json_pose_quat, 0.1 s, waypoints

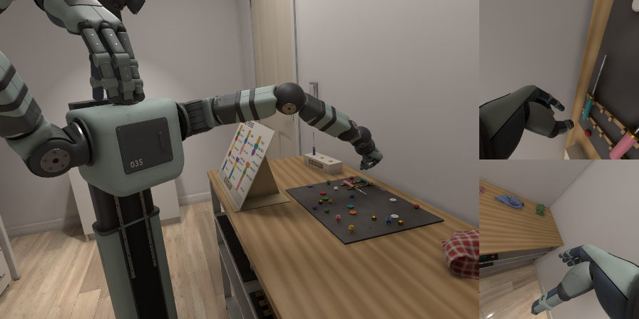R 517 -220 467, 0 0 -100, 100 0 0, 81, tips 13 -10 103, 18 89 104, 3 90 105, -11 90 102. L 398 721 80, -53 31 -79, -50 -87 0, 11, tips 12 -23 105, 13 -56 106, 6 -37 62, -8 -34 55. Base. Camera 886 -377 482, -70 65 -28, 70 71 -9
{"right": {"position": [0.517, -0.220, 0.467], "rotation": [0.000, -0.707, -0.707, 0.001], "gripper": 0.081, "thumb": [0.013, -0.010, 0.103], "index": [0.018, 0.089, 0.104], "middle": [0.003, 0.090, 0.105], "ring": [-0.011, 0.090, 0.102]}, "left": {"position": [0.398, 0.721, 0.080], "rotation": [0.084, -0.915, 0.246, 0.310], "gripper": 0.011, "thumb": [0.012, -0.023, 0.105], "index": [0.013, -0.056, 0.106], "middle": [0.006, -0.037, 0.062], "ring": [-0.008, -0.034, 0.055]}, "base": [0.000, 0.000, 0.000]}

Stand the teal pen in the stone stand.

{"right": {"position": [0.516, -0.221, 0.467], "rotation": [0.000, -0.707, -0.707, 0.000]}, "left": {"position": [0.401, 0.721, 0.066], "rotation": [0.084, -0.914, 0.247, 0.310], "gripper": 0.012, "thumb": [0.013, -0.023, 0.105], "middle": [0.006, -0.037, 0.061]}}
